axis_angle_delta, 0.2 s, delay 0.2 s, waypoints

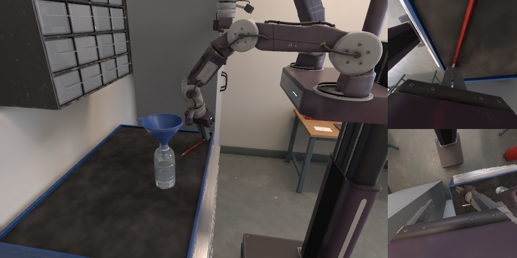R 404 -52 1302, 0 0 -100, 0 100 0, 110. L 458 -22 977, -20 -38 -91, 89 -46 0, 7. Camera 372 878 1435, 14 -90 -42, -99 -16 1

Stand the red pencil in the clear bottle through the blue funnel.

right position: 0.0 0.0 0.0
left position: 0.1 0.2 2.0; rotation: 0.90 -0.39 -0.20 0.9; gripper: 0.7
